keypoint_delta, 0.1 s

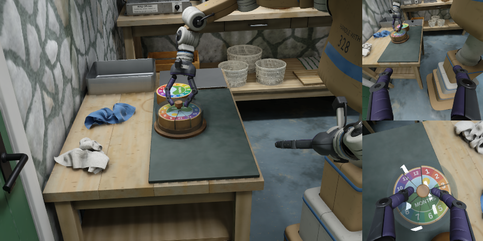R -34 599 1248, -16 85 -50, -95 1 32, 36, tips 0 -27 146, 0 26 146. L 269 459 725, -10 51 85, 99 4 10, 126, tips 0 75 146, 0 -74 147. Base. Camera 707, -2 47 88, 100 4 0

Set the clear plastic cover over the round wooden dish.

R499495500505499498497499501t500500500i500501500 L500500500500500500500500500 B500500500
